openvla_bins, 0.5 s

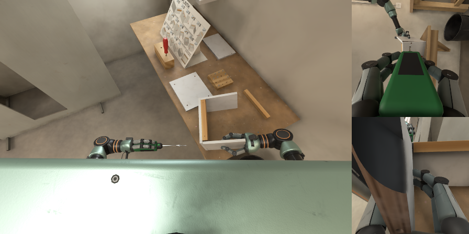R 225 130 685, -94 15 30, -1 -91 42, 5, tips 0 -12 145, 12 10 146, -12 11 146. L -108 140 691, 100 1 0, -1 43 90, 35, tips 0 26 145, 12 -26 146, -12 -26 146. Base. Camera 786, 0 -43 -91

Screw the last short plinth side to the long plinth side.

113 135 142 127 84 148 0 128 128 128 128 128 128 128 128 128 128 128 128 128 128 128 41 128 128 128 128 128 128 128 128 128 128 128 128
